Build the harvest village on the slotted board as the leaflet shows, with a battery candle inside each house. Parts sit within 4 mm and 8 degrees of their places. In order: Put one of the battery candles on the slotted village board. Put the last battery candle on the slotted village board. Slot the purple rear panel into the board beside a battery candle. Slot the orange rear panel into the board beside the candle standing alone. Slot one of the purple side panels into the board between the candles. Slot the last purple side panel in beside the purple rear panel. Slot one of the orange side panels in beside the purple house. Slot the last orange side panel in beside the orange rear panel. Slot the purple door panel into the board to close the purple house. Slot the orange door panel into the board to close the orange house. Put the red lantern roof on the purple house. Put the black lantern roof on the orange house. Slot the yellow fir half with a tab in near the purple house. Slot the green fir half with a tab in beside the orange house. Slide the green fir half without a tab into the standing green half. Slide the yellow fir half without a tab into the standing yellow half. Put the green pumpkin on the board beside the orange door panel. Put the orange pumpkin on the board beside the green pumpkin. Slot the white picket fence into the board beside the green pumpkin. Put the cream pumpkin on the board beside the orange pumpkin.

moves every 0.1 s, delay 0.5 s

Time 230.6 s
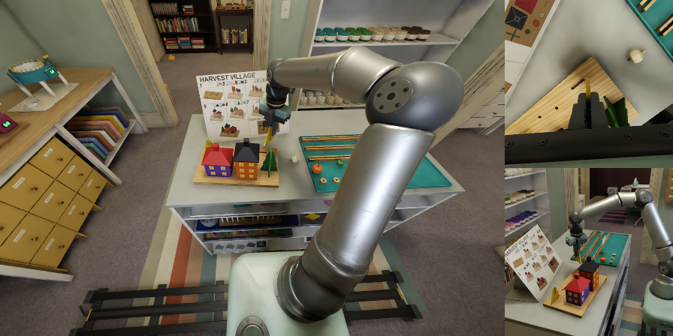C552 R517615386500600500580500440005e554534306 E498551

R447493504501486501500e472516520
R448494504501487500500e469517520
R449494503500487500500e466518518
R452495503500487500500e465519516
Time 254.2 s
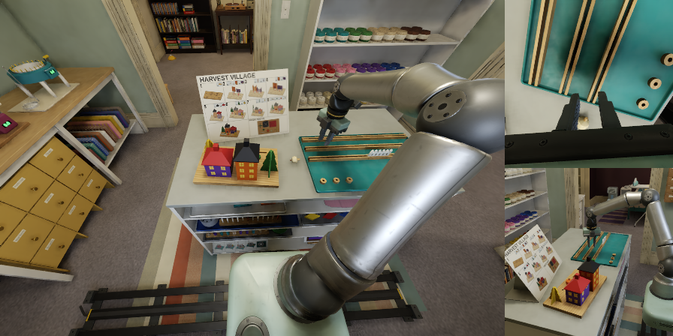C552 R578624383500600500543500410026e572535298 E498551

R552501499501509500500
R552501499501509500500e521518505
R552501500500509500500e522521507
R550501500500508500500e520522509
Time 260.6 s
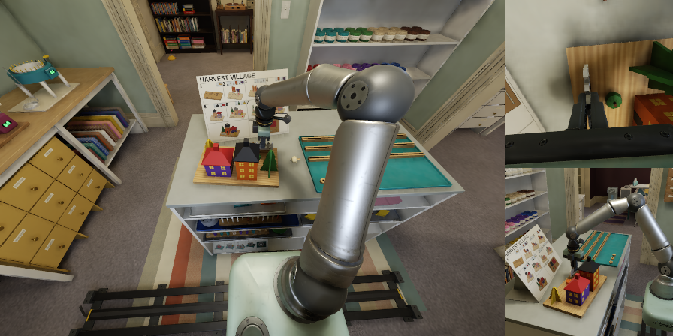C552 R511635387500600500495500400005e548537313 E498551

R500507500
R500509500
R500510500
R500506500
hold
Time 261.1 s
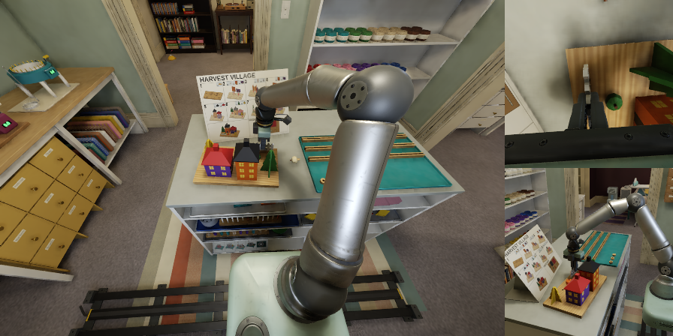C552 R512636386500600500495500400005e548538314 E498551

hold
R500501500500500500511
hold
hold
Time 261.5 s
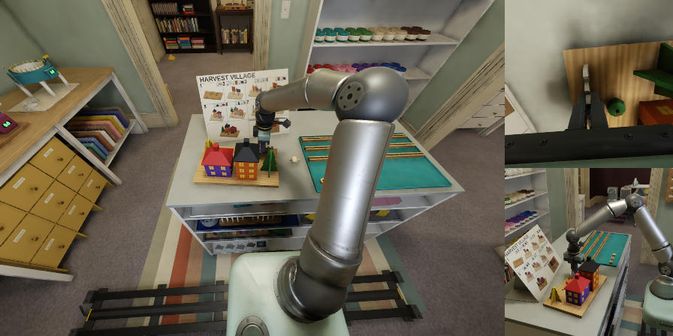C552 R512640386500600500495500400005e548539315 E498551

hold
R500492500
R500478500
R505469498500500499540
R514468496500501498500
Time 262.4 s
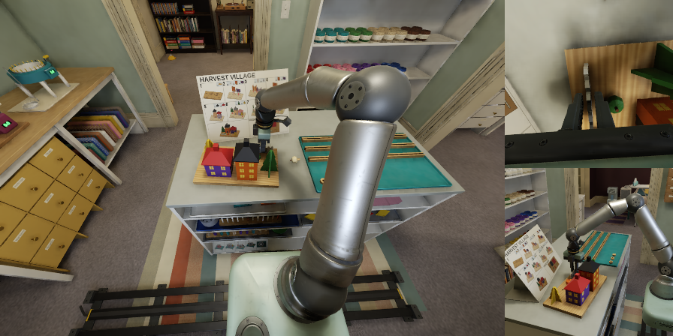C552 R512636386500600500495500400016e548537313 E498551

R544507487499502493500
R541511488499502494500
R530516492500501495500
R515521496
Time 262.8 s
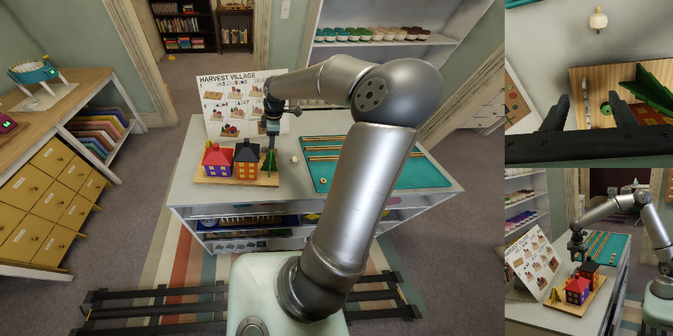C552 R523626383505600500493500400056e550533305 E498551

R503518499
R500509500
R500501499500501500500
R500500500
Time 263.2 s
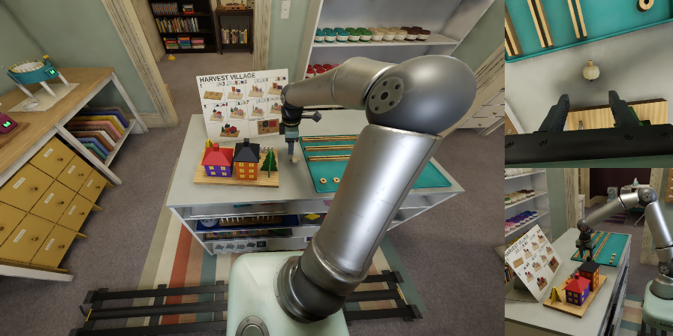C552 R543629377515599498490500401056e551530300 E498551

hold
R501506500500500500490e505503503
R503517499
R504524498499500500500
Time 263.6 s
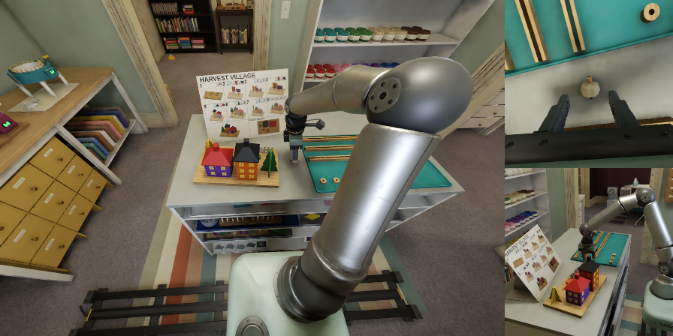C552 R546636376517598499490500401056e552531302 E498551

R503521498
R503514500
R501506500
hold
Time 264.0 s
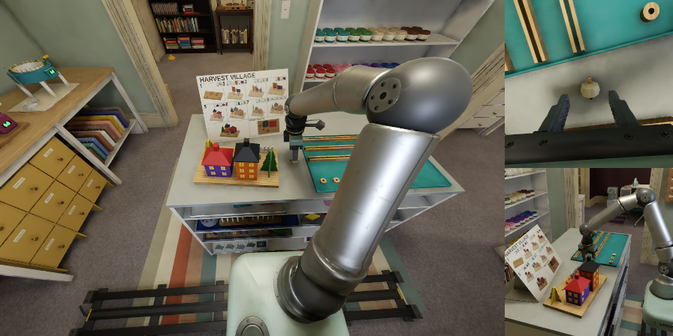C552 R547637376517599498489500401048e553532302 E498551

hold
hold
R500500500500500500460
R500500500500500500460
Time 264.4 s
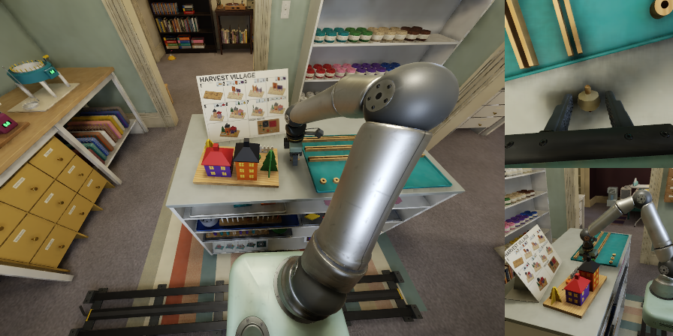C552 R548646376517598497489499401046e555534306 E498551

R500500500500500500468
hold
hold
hold
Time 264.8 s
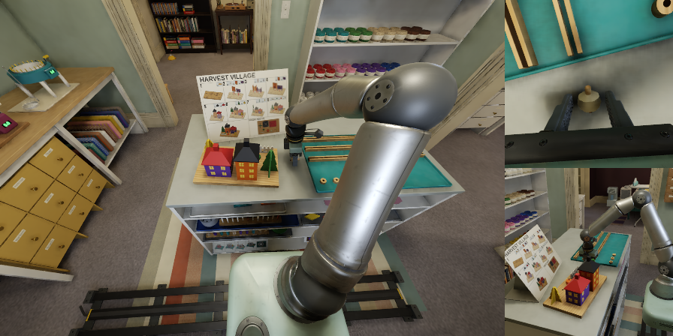C552 R548646376517598498489500401041e555534306 E498551

R501490500500500501500
R501481500501500503500
R499486499501500509500
R498496500501500515500
R499501501502500518500
R499502500502500518500e527505493
R499502500502500518500
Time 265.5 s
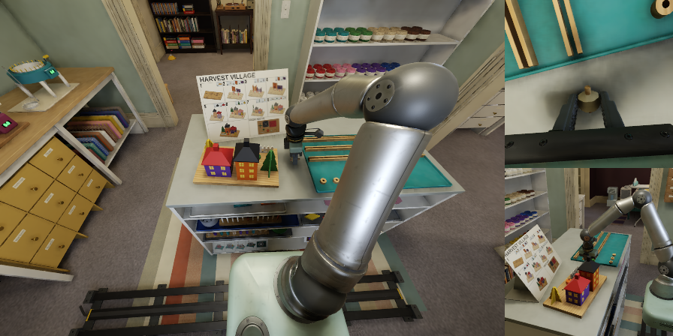C552 R548644376517599498489499401032e555534305 E498551

R499502501502500518500
R498501500502500518500
R499502501502500517500
R500506500502500513500
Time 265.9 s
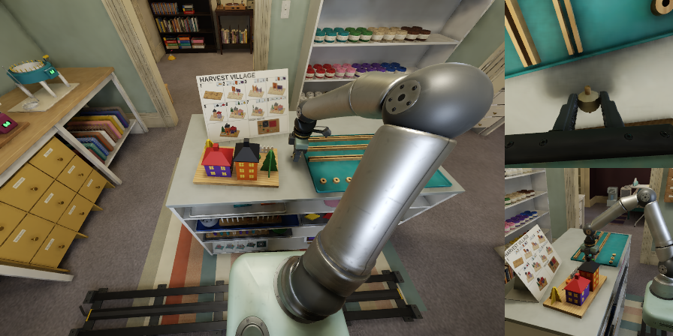C552 R548641376497600500489500401032e560533301 E498551

R500511500501500507500
R500510500500500503500
R500506500
R500503500
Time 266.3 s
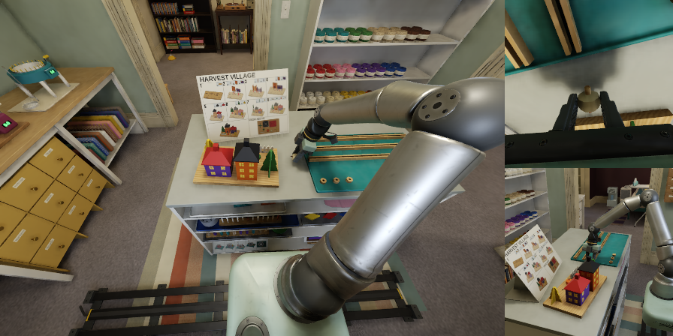C552 R547642376471596503489500401032e573536299 E498551

hold
hold
hold
R500500500500500500517
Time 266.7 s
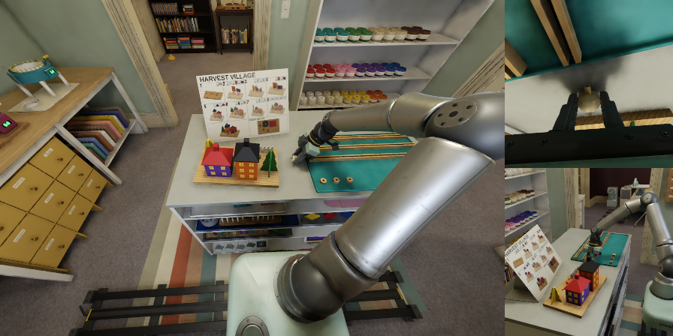C552 R547645376458591504489500401032e581541299 E498551

hold
hold
hold
R500494500500500499508
R498484500500500498500e494492493
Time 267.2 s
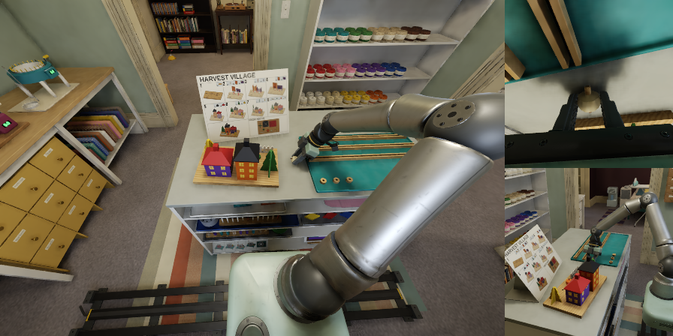C552 R547646376458591504489500401032e581541300 E498551

R497482500500500494500
R499489500499500488500
R498494500498500483500
R498494500498500481500
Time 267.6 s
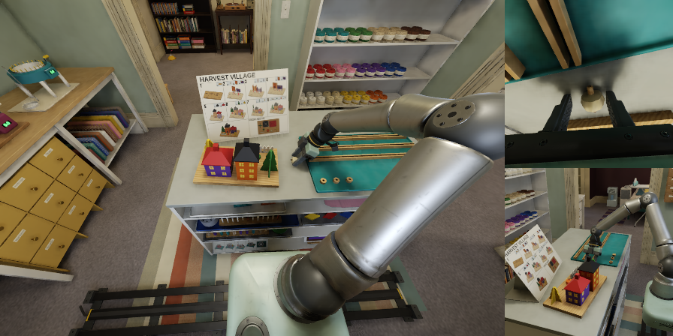C552 R547646376458591504489500401049e581541300 E498551

R498493500498500481500
R497493501498501482500
R497493501498500482500
R497493500498500481500
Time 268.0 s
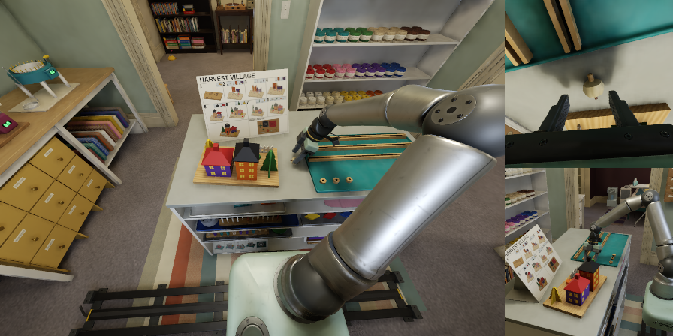C552 R546640376468595504489500401057e574536298 E498551

R497493500498500481500
R498492501498500482500e484502509
R499493500498500482500
R499495500498500482500
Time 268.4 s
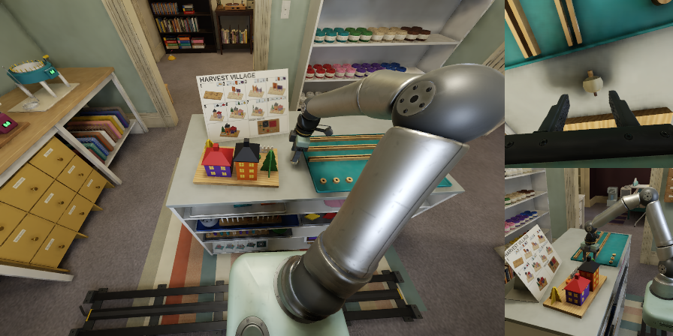C552 R545637376495600501488500401057e560532299 E498551

R498496500498500482500
R498497500498500483500
R497504500498500488500
R497516500499500494500
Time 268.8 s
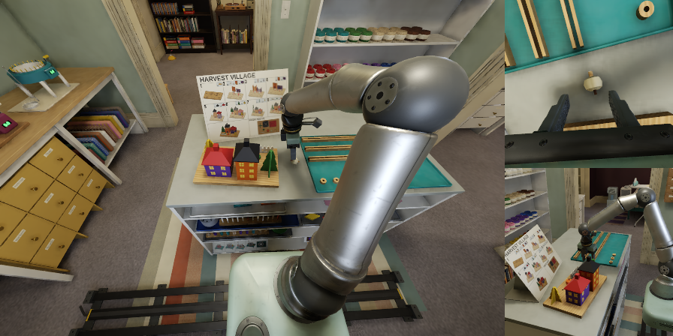C552 R544634376523597498489500401057e551531302 E498551

R498518501
hold
hold
hold
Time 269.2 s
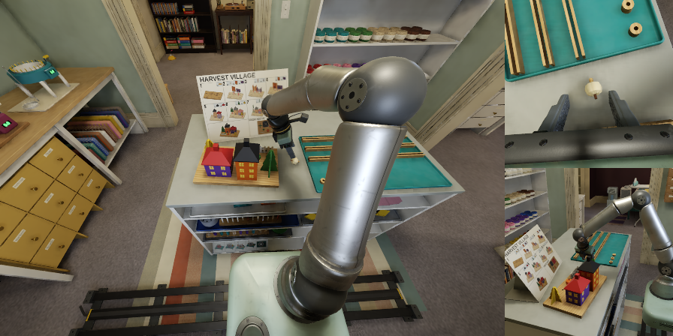C552 R543632376548588495489500401057e543533307 E498551

hold
R501491499500500501500
R503484499500499503500
R503488499500497508500
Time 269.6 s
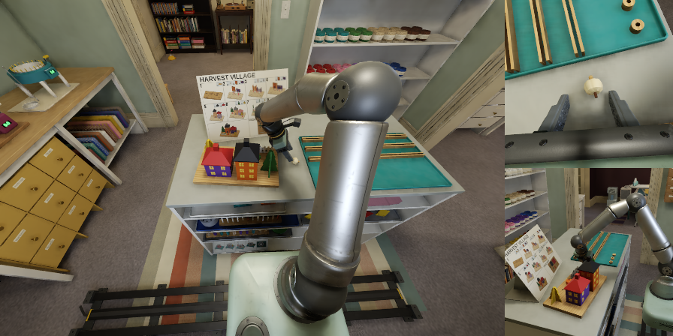C552 R543637376553585494489500401057e542536312 E498551

R504496499500496514500
R505500497500496517500e519492483
R505501497501496517500
R505501498501495516500
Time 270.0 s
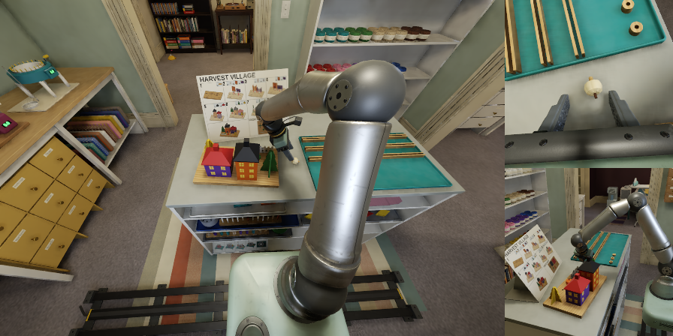C552 R543634376552585494489500401057e542535311 E498551

R505500497500495516500
R505500497500495517500
R505501498501496516500
R504505498501497511500
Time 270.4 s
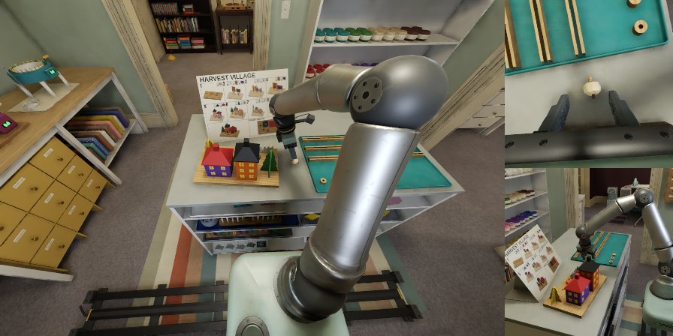C552 R545633375533594497495499400057e547531304 E498551

R502509499500498507500
R501508500
hold
hold
